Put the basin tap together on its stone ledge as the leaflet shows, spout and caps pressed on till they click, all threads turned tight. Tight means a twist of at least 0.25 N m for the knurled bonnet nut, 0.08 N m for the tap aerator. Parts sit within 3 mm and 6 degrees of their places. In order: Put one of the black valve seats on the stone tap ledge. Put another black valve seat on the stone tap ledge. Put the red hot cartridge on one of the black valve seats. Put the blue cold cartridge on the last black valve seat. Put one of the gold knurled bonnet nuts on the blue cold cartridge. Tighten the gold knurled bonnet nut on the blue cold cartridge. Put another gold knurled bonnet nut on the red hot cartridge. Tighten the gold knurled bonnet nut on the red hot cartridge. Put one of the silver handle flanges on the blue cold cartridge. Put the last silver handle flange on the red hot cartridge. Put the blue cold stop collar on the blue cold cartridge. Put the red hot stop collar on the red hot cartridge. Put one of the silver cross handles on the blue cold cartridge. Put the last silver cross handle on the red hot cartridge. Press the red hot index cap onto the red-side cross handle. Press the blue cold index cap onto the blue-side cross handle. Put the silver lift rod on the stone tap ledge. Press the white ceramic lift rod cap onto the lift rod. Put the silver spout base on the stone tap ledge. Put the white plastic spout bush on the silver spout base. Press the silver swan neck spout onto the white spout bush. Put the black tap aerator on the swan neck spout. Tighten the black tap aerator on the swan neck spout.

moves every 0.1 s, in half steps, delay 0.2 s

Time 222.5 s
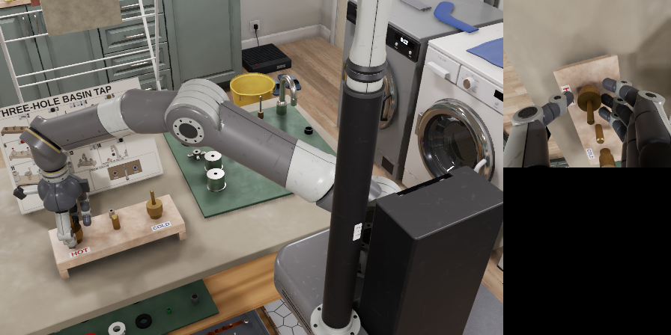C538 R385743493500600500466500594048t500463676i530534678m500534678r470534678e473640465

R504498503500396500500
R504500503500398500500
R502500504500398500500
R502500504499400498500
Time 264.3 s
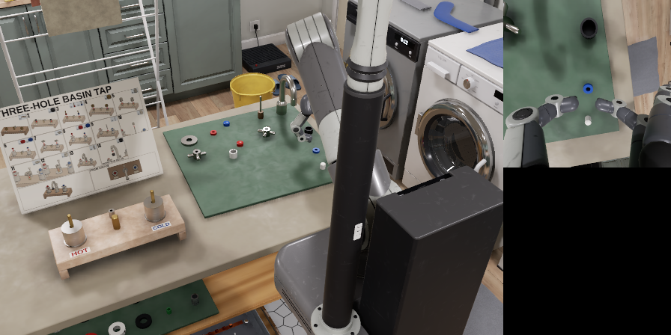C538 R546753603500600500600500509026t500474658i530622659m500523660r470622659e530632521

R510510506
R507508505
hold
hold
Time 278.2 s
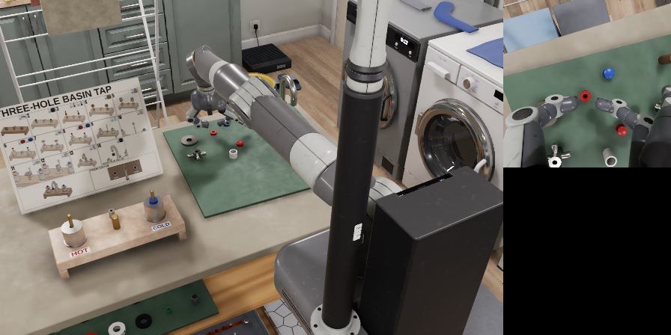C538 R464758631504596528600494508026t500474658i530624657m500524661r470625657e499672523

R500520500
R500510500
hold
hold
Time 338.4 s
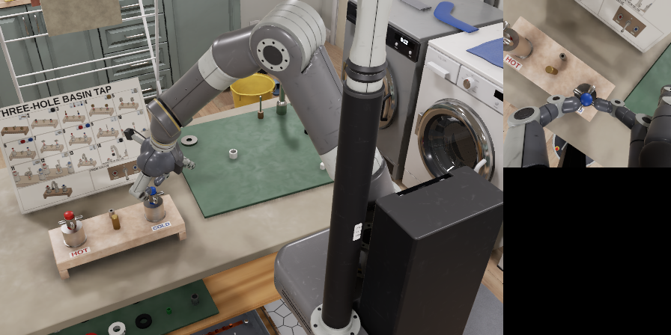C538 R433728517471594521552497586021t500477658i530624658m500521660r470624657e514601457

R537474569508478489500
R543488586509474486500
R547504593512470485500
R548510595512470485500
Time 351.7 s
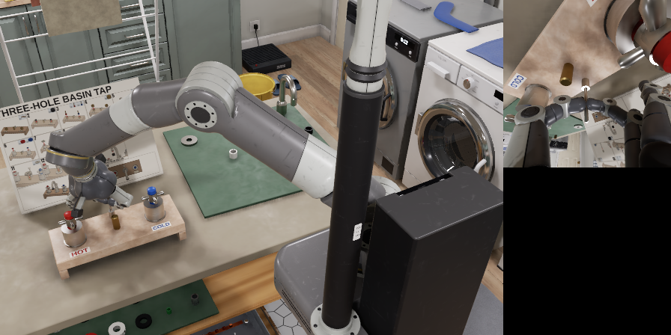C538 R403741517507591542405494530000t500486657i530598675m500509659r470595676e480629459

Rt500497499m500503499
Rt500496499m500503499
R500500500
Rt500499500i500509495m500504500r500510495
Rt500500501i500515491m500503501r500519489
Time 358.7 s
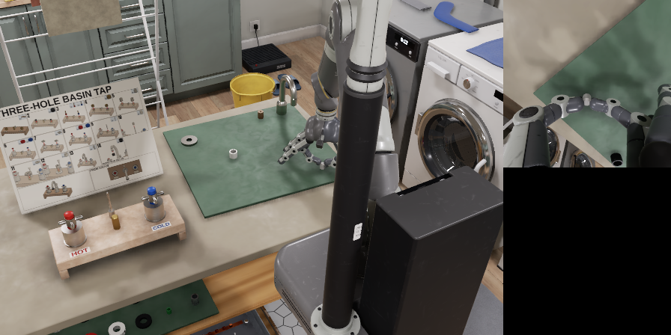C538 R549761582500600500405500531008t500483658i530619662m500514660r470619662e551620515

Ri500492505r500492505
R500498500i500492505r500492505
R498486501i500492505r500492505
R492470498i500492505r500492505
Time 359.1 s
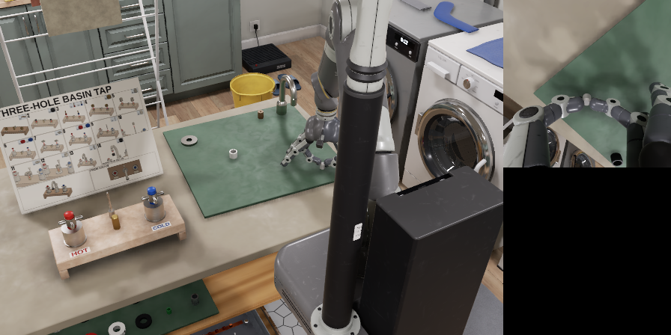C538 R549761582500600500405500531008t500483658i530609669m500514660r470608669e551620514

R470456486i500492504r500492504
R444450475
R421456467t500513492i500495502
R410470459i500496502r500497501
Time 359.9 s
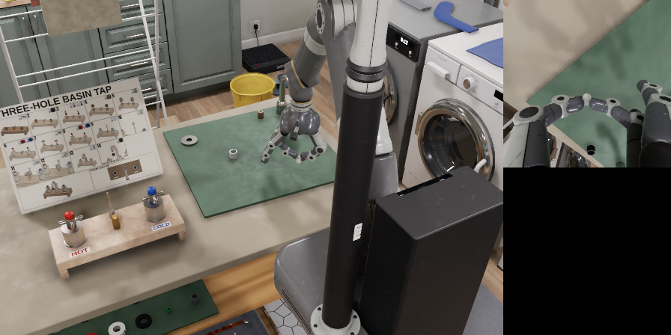C538 R528748573500600501405500531008t500483659i530595676m500514660r470595676e542610502

R406476459e461490469
R406476459
R405476458
R408474458
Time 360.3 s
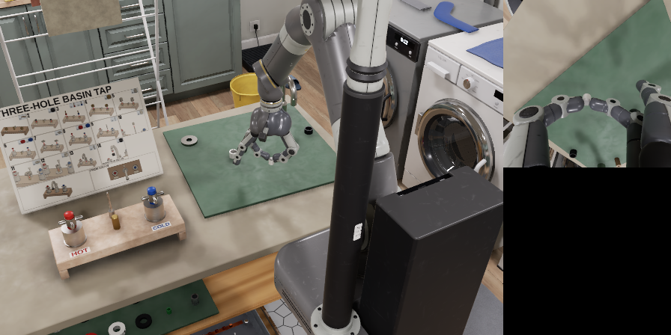C538 R504741562500600500405500532008t500483659i530594677m500514660r470595676e532606493

R406474459
R406476459
R406478459
R406476459
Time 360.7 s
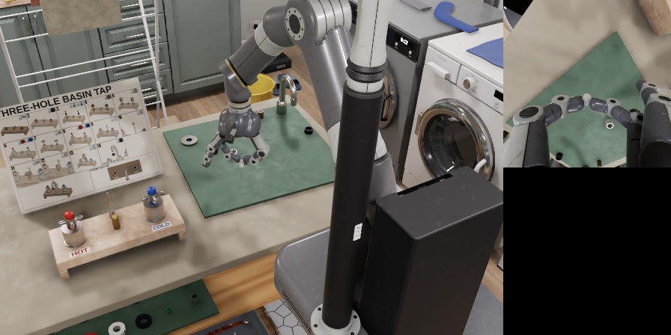C538 R483736552500600500405500532008t500483659i530594677m500514660r470595676e526606487

R406476459
R406476459
R406474459
R406474459500502500500
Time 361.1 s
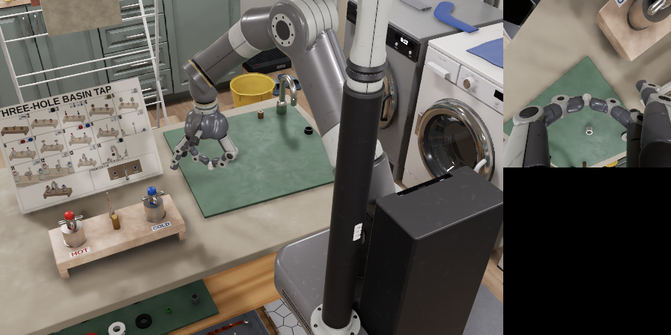C538 R463730543500600500405500532008t500483659i530594677m500514660r470595676e519607484

R405476458
R406476459
R406478459m500482490
R406480459
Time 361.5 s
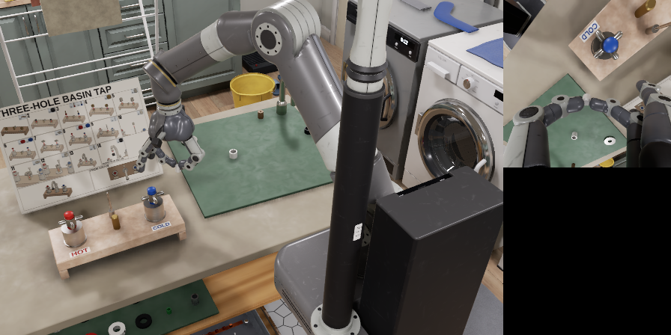C538 R442725534501600500406501533008t500483659i530594677m500514660r470595676e510610481

R405486458
R405492458
R409496460
R415498464
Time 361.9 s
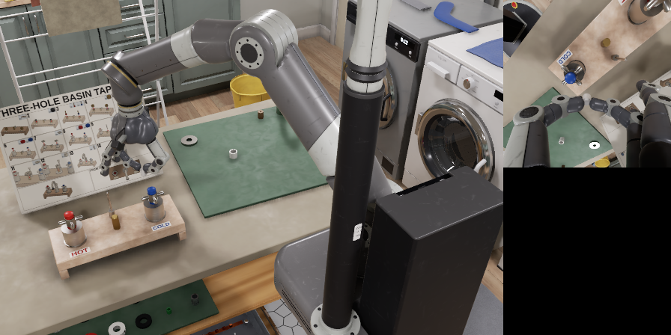C538 R421721524501600500406501533008t500483659i530594677m500514660r470595676e499617479

R438506472
R464512483
R486510494
hold
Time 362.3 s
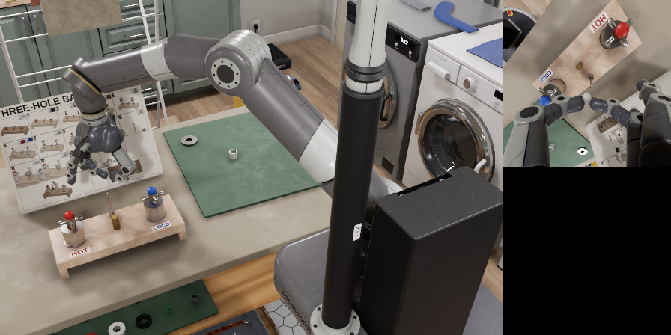C538 R404722516501600500406501533008t500483659i530594677m500514660r470595676e490625478

hold
hold
hold
hold
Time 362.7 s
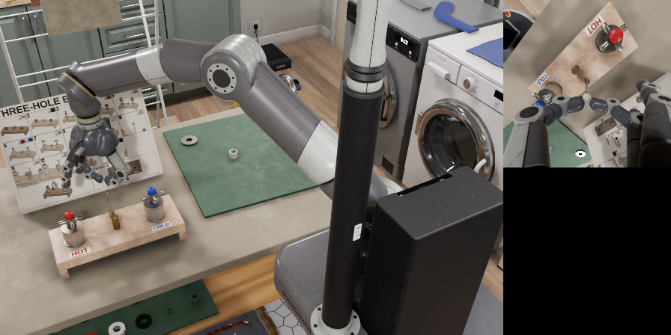C538 R403722516500600500406500533008t500483659i530594677m500514660r470595676e490625478

hold
R500506500500502500500
R499514498
R501520497502500499500
R501520497
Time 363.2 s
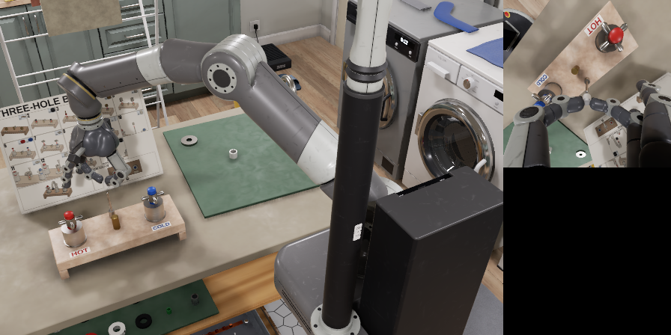C538 R403724516500600500406500534008t500483659i530594677m500514660r470595676e490625478

R500518500
R501516502
R501514502
R500512500
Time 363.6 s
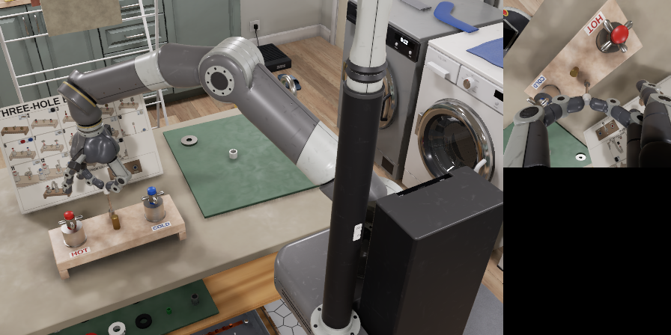C538 R403728516501600501406501534008t500483659i530594677m500514660r470595676e489626479

R500512500
R500516500
hold
R502514499
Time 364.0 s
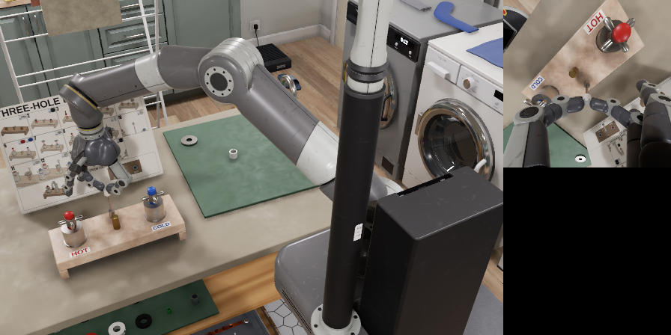C538 R403729516500600501406500534008t500483658i530594677m500515660r470595676e488627479

hold
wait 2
R502506499
R502502499
R500500500
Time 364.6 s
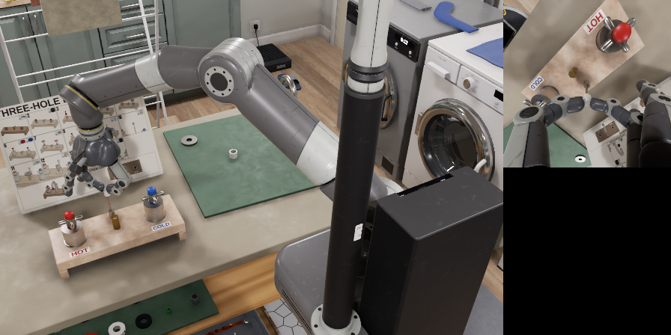C538 R403729516500600501406500534008t500483658i530594677m500515660r470595676e488627479

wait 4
Rt500506496m500490495
Rt500499500m500499500
Rt500498500m500501500
Rt500497500m500503500
Rt500496500m500505500
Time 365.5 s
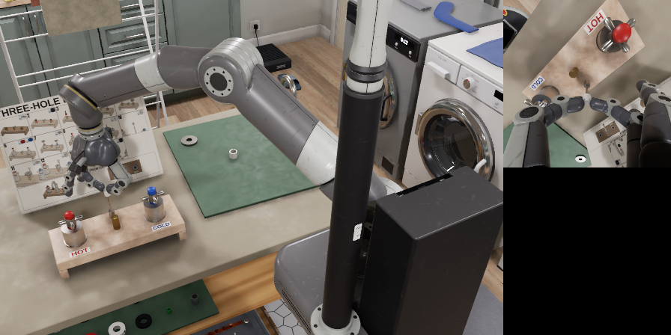C538 R403729516501600501406500534008t500483658i530594677m500514660r470595676e488627479

Ri500511494r500511494
Ri500517491r500517491
Ri500520488r500517490
Ri500516489r500515490
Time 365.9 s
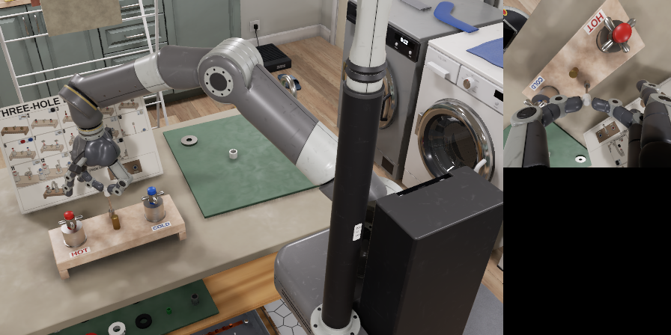C538 R403729516501600501406500534016t500479658i530599674m500519660r470600673e488627479

Ri500514490r500513490
Ri500510492r500510492
Rr500507495
hold
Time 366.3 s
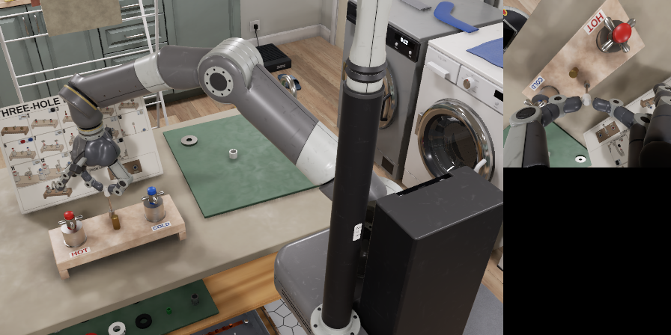C538 R403729516501600501406500534017t500479658i530621660m500519661r470619661e488627479

R501492502
R503478505500498500500
R509468520501490502500t500492500m500508500
R518468543499482503500t500484500m500516501
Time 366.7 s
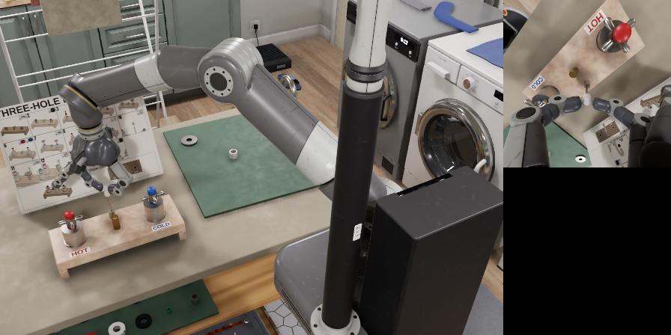C538 R403728516501600501406500534017t500479658i530624657m500519661r470625657e489626479

R527480560500474504500t500484503m500516503
R530496574503468505500
R533504580503466505500
R533510580503466505500
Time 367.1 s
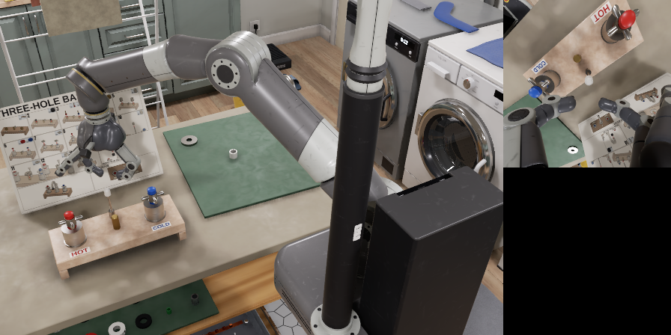C538 R407723527498600501402497518045t500465660i530624657m500534662r470624657e494624484

R534510582505466504500
R535510579505464504500
R533510580506464506500
R534510582506466506500
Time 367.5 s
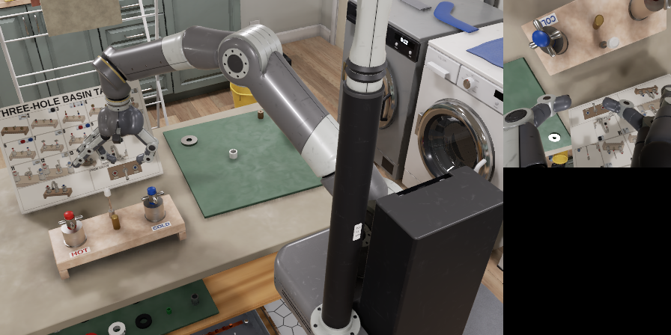C538 R414725544494600503401494490051t500462661i530624657m500536663r470624657e499625494

R534510582506466506500
R533510580506466506500
R533510580506466503500
R533508580507466505500
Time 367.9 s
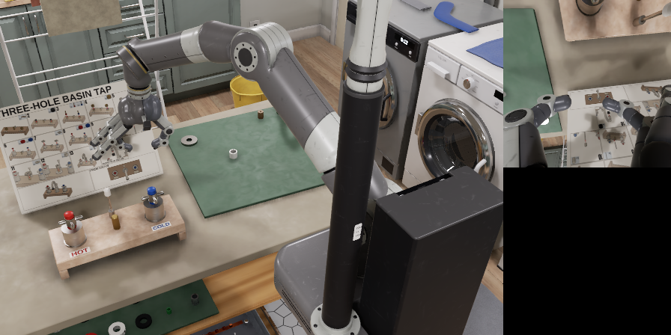C538 R422727562488599504407491463051t500462661i530624657m500536663r470624657e505629503

R533510580507466505500
R534510582509466504500
R534512582509468504500
R533510580509468504500
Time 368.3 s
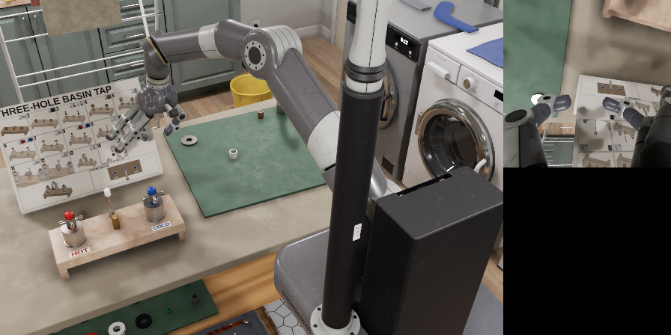C538 R429729580484599505421490440051t500462661i530624657m500536663r470624657e510635513

R533510580509466504500
R533510580509466504500
R533512580511466503500
R533514580511466503500
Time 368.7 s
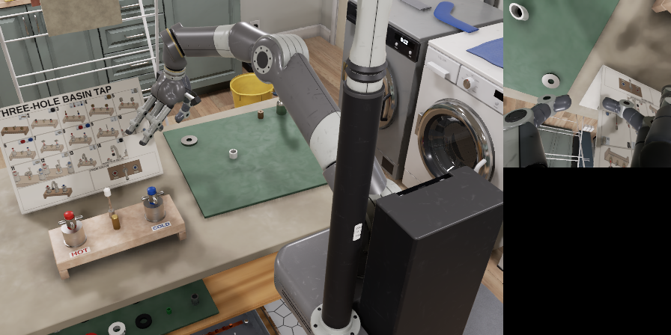C538 R436731598479598506440493420051t500462661i530624657m500536663r470624657e514645522

R530526574511470503500
R524548562509476504500
R514556540506484503500
R505546518
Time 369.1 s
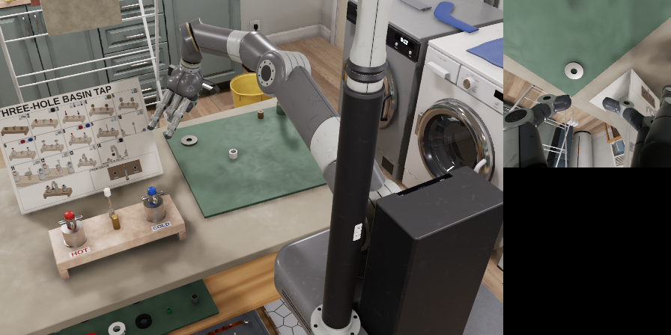C538 R443736615475597508461498408051t500462661i530624657m500536663r470624657e516661530

R501526506503498501500
hold
R500502500
hold
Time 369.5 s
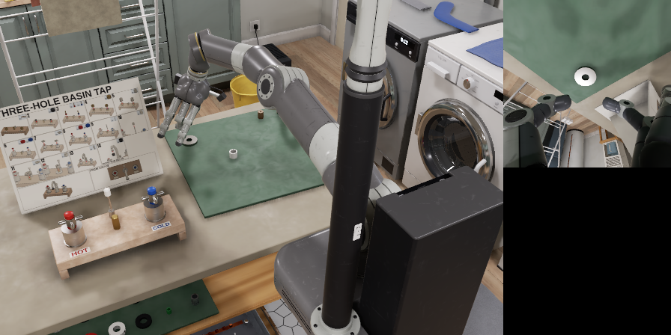C538 R444745619474596508467499406051t500462661i530624657m500536663r470624657e516666531

hold
hold
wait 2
R502512499
R502526499
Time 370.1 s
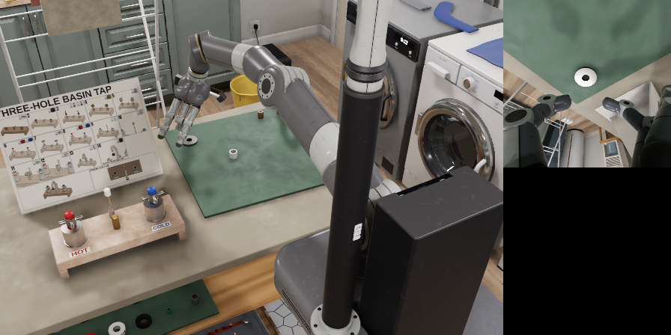C538 R444745619474596509466499406051t500462661i530624657m500536663r470624657e516666531

R502546499
R500560500
R500562500
R500552500
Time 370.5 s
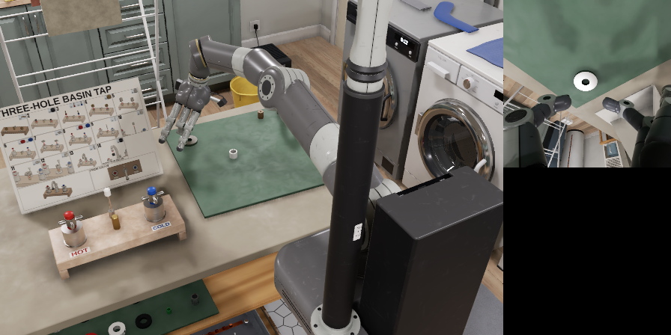C538 R444752619474596509466499406051t500462661i530624657m500536663r470624657e516670532

R500538500
R500524500
R500512500
Rt500500499
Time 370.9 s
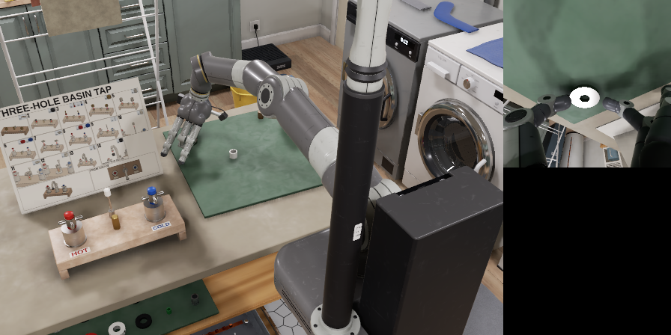C538 R444763619474596509466499406051t500462661i530624657m500536663r470624657e516675533

hold
hold
R502500499
R502496499t500500501
Rt500500501
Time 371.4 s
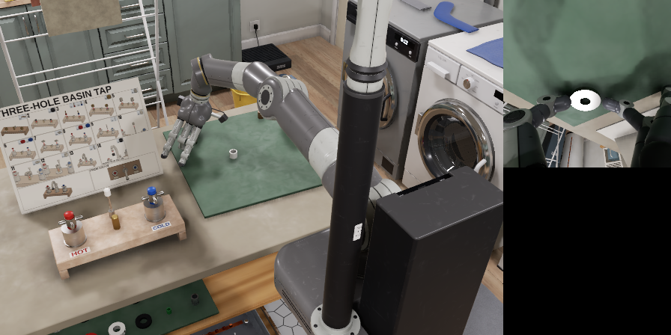C538 R444763619474596509466499406051t500461660i530624657m500536663r470624657e516675533

hold
Rt500505497m500496496
Rm500496497
Rt500500499m500496497
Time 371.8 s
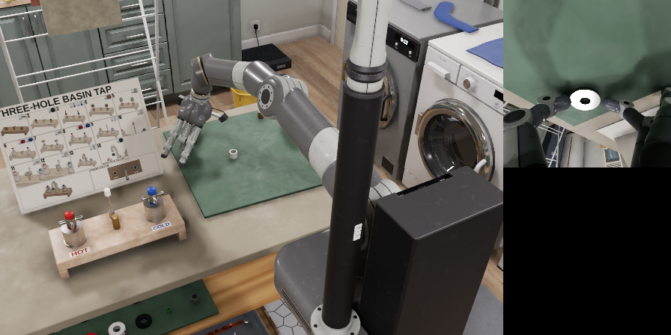C538 R444763619474596509466499406050t500462661i530624657m500535663r470624657e516674533

R499500498m500495499
Rm500495500
Rt500499501m500495500
Rm500495500
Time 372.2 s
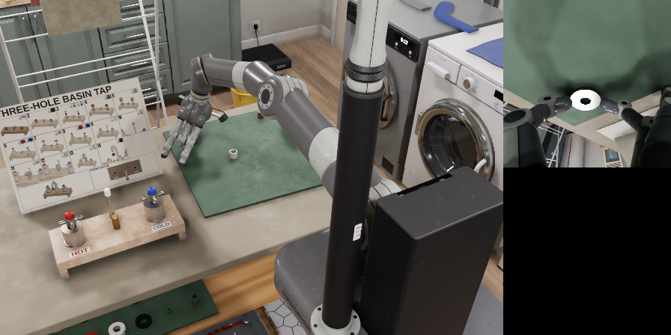C538 R444763619474596509466499406044t500462659i530624657m500529660r470624657e516674533

Rt500502500m500499500
Rt500504498i500498502m500496498r500498501
Ri500495504m500496498r500497503
Rt500505497i500493505m500494497r500495504
Ri500493505m500493497r500493506
Rt500506497i500495504m500492497r500496503
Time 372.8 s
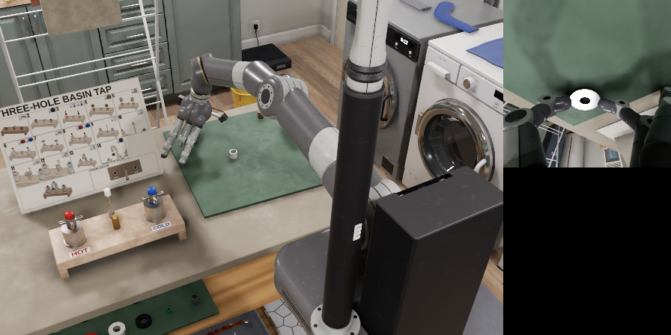C538 R444763619474596509466499406042t500462659i530621660m500528660r470623659e516674533

Rr500500499
Ri500495504m500491497r500502498
Rt500507498i500493505m500492498
Rt500507499i500492505m500493499r500503498
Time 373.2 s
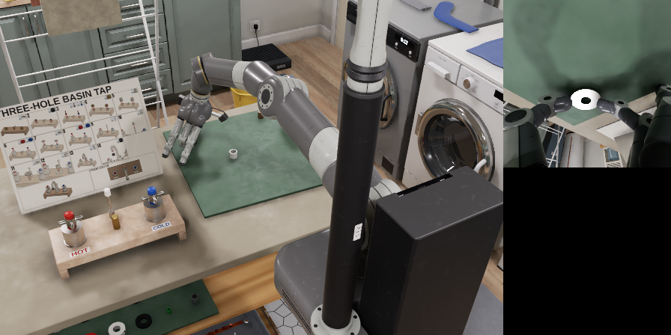C538 R444763619473596508466499406035t500465657i530618663m500523658r470614666e516674533

Rt500507499i500492505m500494499
Rt500507499i500493505m500494499r500503498
Rt500507498i500494504m500493498r500501499
Rt500507498m500493498r500499501
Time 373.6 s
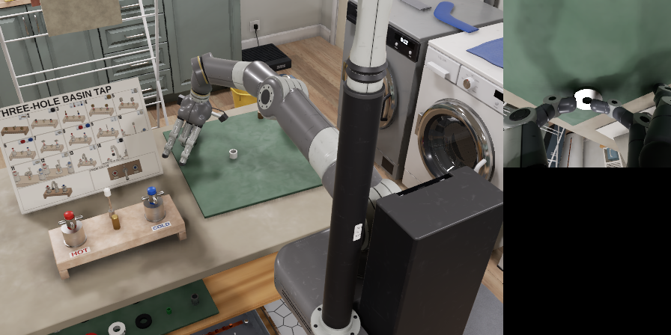C538 R444762618473596508466498406017t500473656i530615664m500514656r470614666e516675533

Rt500507498i500492505m500493498
Rt500507499m500493499r500497502
Rt500507499m500493499r500498501
Rt500507499m500493499r500498502
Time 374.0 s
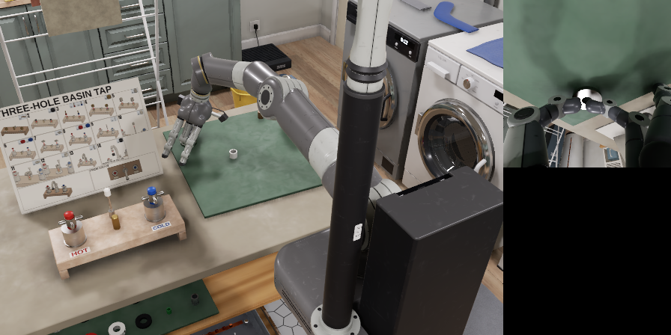C538 R444762618473596507466498406001t500481654i530614665m500506654r470613666e516675533

Rt500506499i500492505m500494499r500493504
Rt500503500m500498501r500492505
R500500504t500500502m500503504r500492505
Ri500492505m500503503
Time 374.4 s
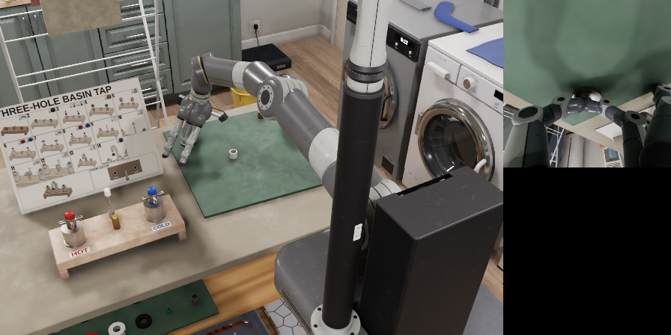C538 R444762618473596507466498406000t500484655i530613665m500503655r470610669e516675533

Ri500494504m500502502r500501499
R500500500500500500500t500501500i500496503m500500501r500505497
Ri500497503m500499500r500505496
Rt500502500m500498500r500504497
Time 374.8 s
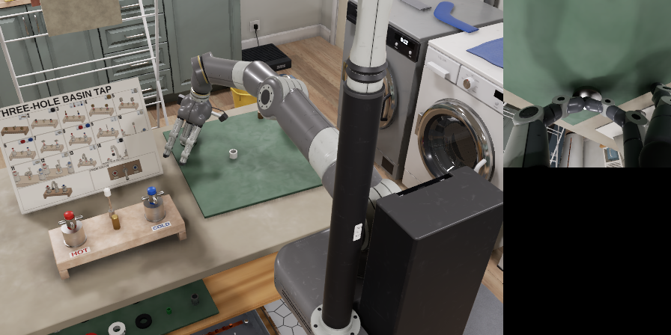C538 R444762618473596507466497406000t500484657i530612666m500506659r470603673e516675533

Rr500503498
Ri500498501r500503498
Rt500502499
R501492497i500499500m500498499r500501499
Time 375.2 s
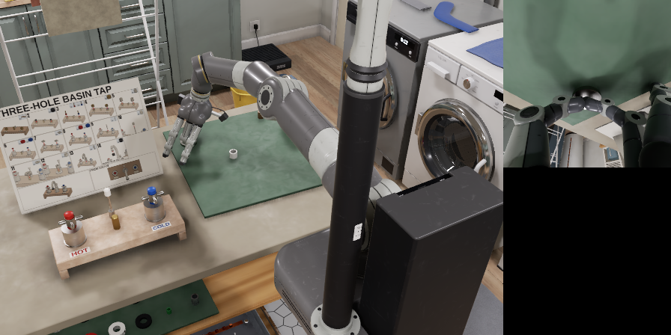C538 R444762618473596506466497406000t500485658i530611668m500505659r470609669e516675533

R504484491
R507478487503496496500t500497501i500503498m500505501r500504498
R507480483501494493500t500486502i500509494m500519503r500510493
R504486482499492489500t500478503i500513490m500529504r500513490
